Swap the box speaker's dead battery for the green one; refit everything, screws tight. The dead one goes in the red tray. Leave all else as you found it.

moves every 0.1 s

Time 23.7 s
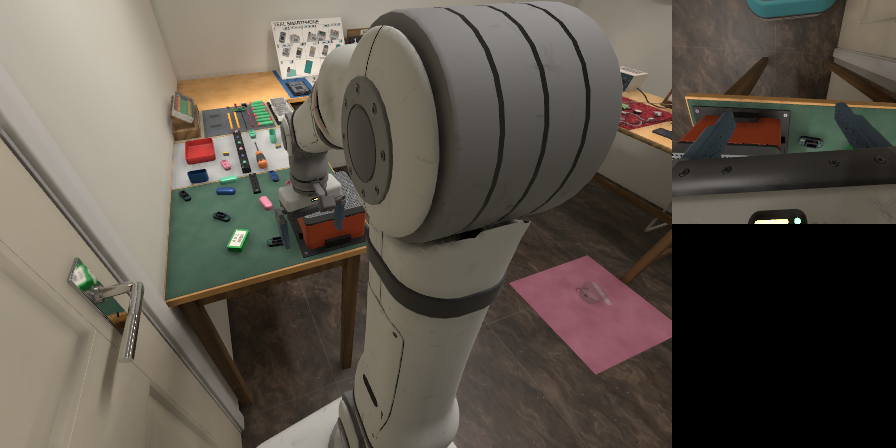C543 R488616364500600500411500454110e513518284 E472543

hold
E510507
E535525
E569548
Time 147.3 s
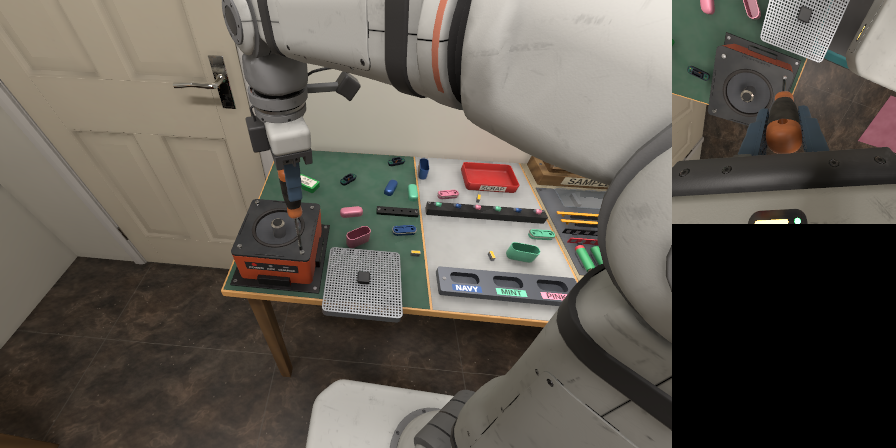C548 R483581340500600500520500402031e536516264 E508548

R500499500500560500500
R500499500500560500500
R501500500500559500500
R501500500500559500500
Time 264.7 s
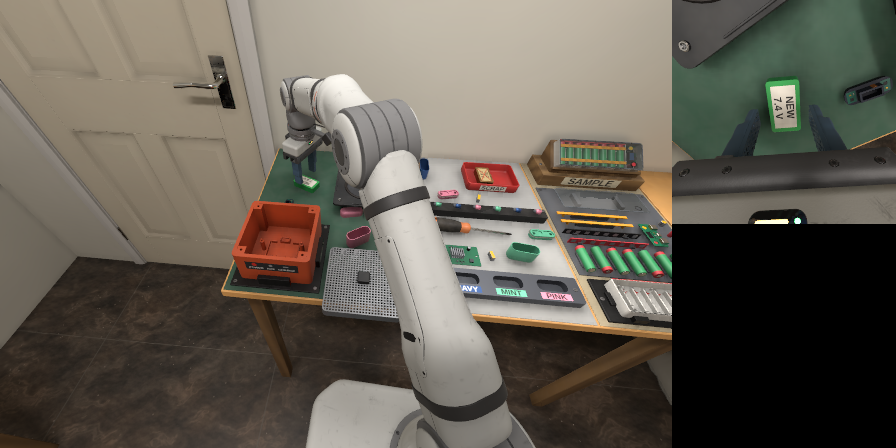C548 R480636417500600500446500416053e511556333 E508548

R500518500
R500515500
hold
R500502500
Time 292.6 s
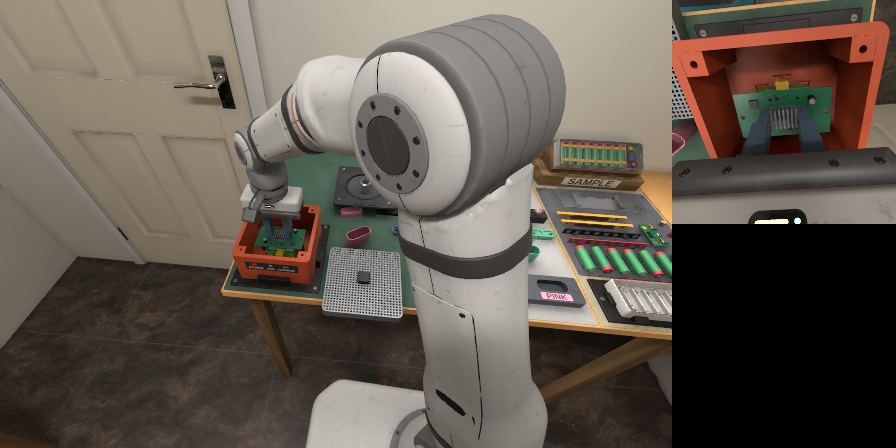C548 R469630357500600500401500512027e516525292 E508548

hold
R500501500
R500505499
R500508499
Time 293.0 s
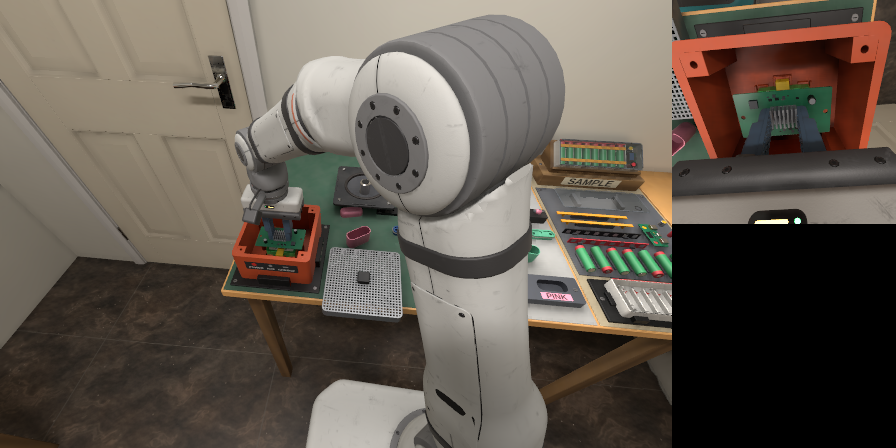C548 R469631357500600500401500512027e515525292 E508548

R500508500
R500506500
R500503500
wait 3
R500502500
R501502501
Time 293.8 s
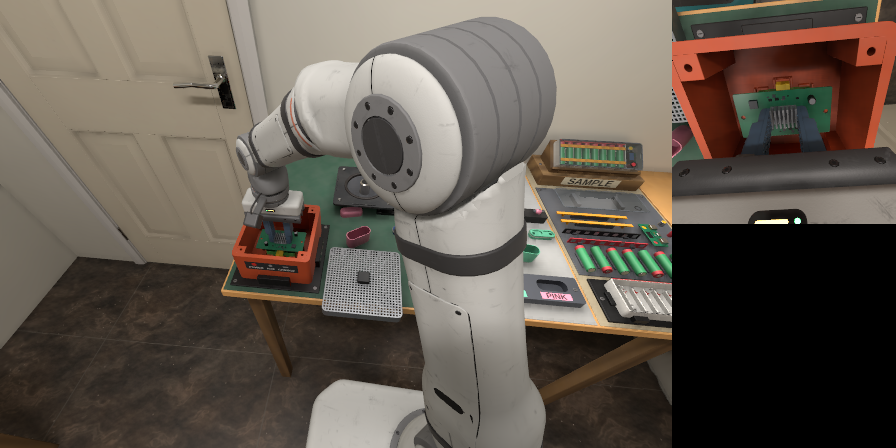C548 R469633357500600500401500512027e515525293 E508548

hold
R500502501
R499502501
R499502501500501500500
R498502500
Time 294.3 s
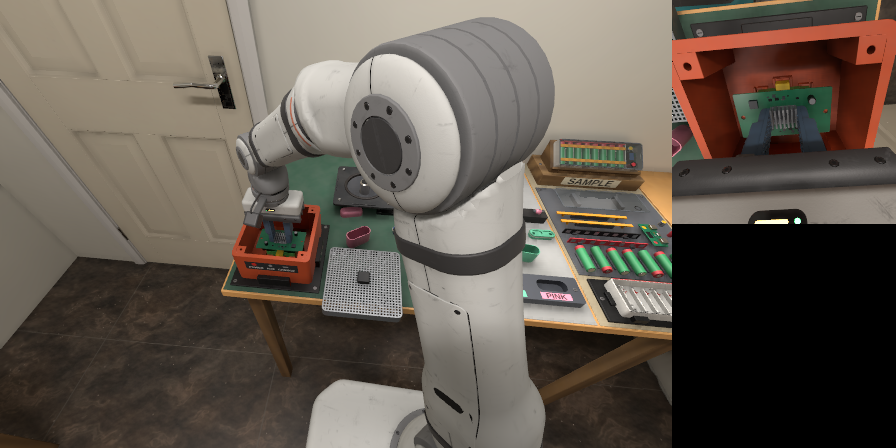C548 R469633357500600500401500512027e515526293 E508548

R499501499
hold
R500501498500499500500
R501501499
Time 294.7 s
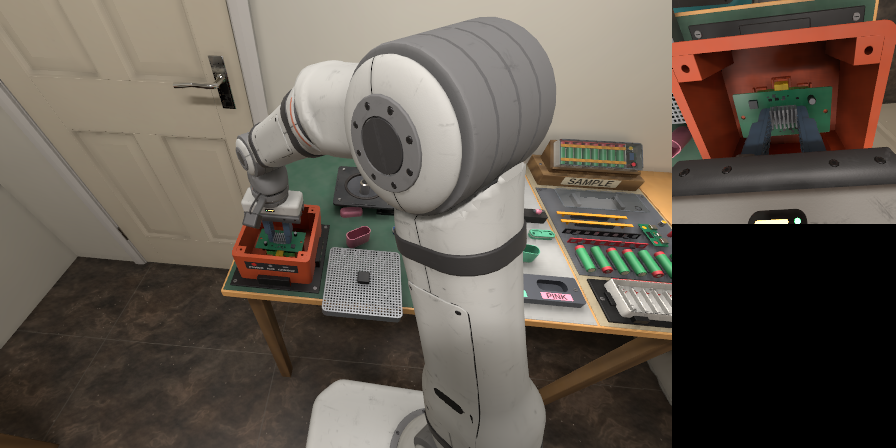C548 R469633357500600500401500512027e515525293 E508548

R501501499
R502500500
R501500500500501500500
R501500501
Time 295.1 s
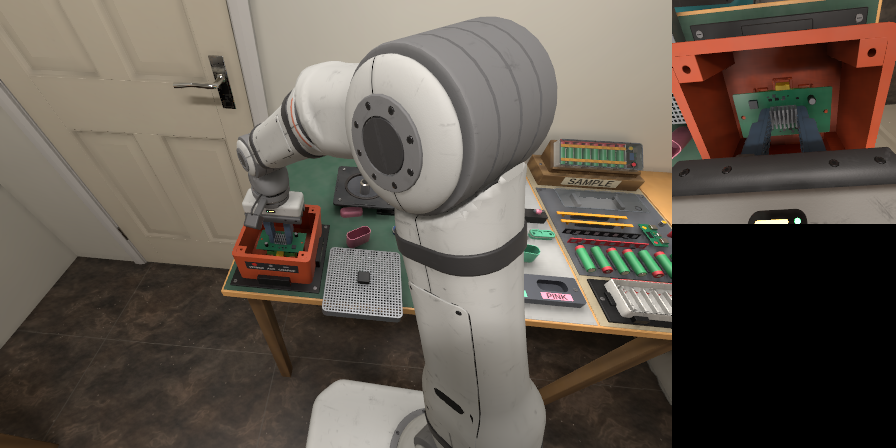C548 R470633357500600500401500512027e515525293 E508548

hold
hold
R500499500
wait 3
R500501500
R501501500
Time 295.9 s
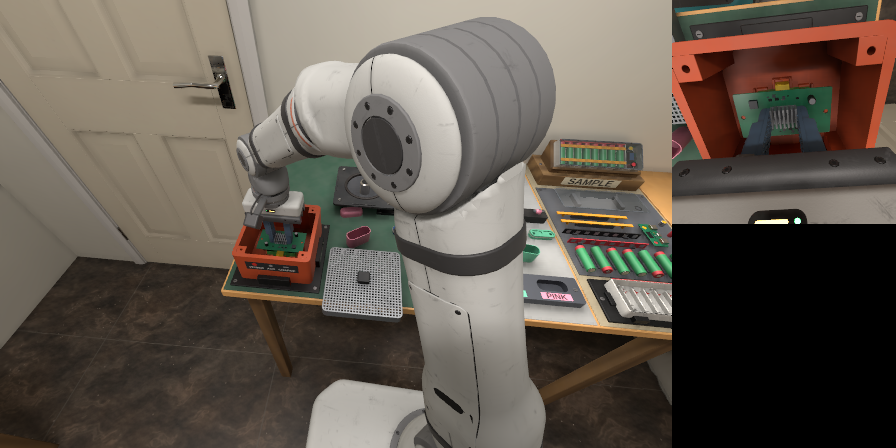C548 R470633357500600500401500513027e515526293 E508548

R501501501500499500500
R501500502500498500500
R500500502500499500500
R499500502500501500500
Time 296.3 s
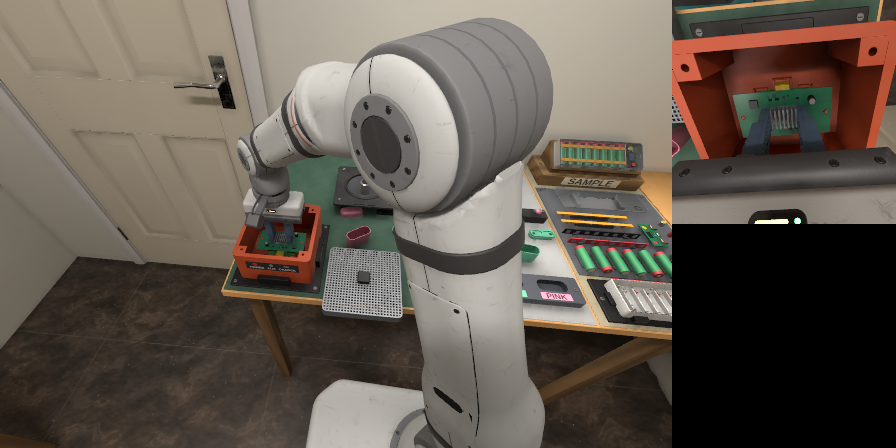C548 R470634357500600500401500511027e515526293 E508548

R498500501501502500500
R498500500501502500500
R498500499
R499500499500499500500
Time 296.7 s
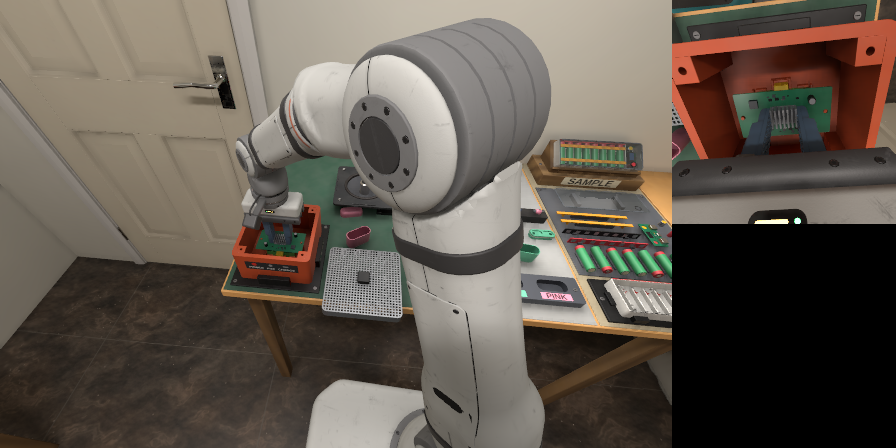C548 R469634357500600500401500514027e514526293 E508548

R500500498500498500500
R501500498500498500500
R502499498
R503499499500501500500
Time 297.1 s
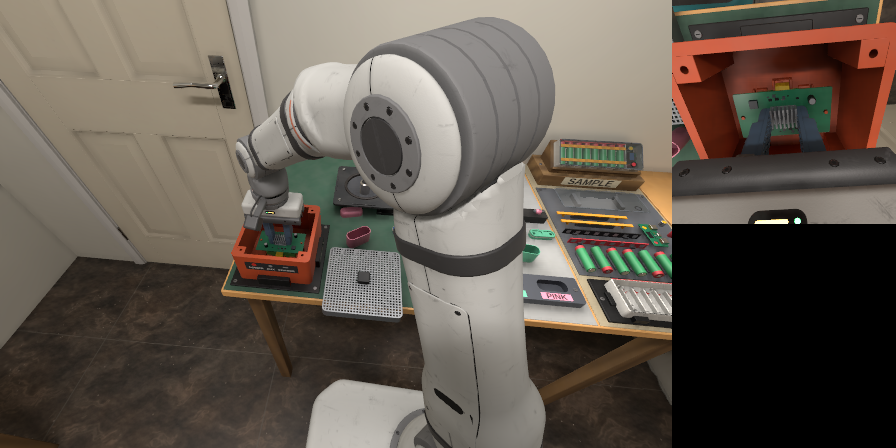C548 R469634357500600501401500511027e515525293 E508548

R503500500499502500500
R502500501499502500500
R501500502
R500500502500499500500
